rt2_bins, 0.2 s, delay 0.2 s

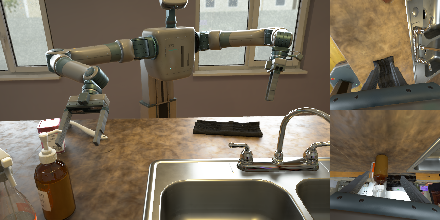R 612 -763 1165, 64 -54 -55, 68 73 9, 112. L 712 53 1155, 12 -36 -93, 66 -66 34, 40. Camera 1354 -935 1541, -77 52 -37, 57 82 -3

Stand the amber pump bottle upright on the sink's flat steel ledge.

0 129 122 128 126 127 131 31 128 128 128 128 128 128 175
